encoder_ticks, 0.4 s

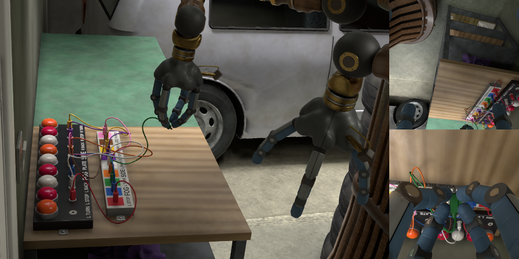R joints 47 89 -96 124 79 -84 28, 583 -149 215, 11 0 -99, 65 76 7, 17, tips 0 -18 179, 18 0 179, 1 19 179, -19 -1 179. L joints 98 97 -84 143 -74 78 102, 394 367 322, 5 -20 -98, 53 83 -15, 195, tips 0 110 179, 110 0 179, 0 -110 179, -110 0 179. Torso joints 450. Base. Camera 892 1336 885, -23 -88 -42, -97 21 10
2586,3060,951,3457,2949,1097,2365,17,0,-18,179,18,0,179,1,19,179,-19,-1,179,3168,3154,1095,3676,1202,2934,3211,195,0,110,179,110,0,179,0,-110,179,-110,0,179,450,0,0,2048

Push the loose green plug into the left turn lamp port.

2428,3053,948,3382,2849,1066,2630,2,0,-18,179,18,0,178,-6,10,175,-9,7,174,3169,3154,1096,3677,1202,2933,3211,195,0,110,179,110,0,179,0,-110,179,-110,0,179,450,0,0,2048
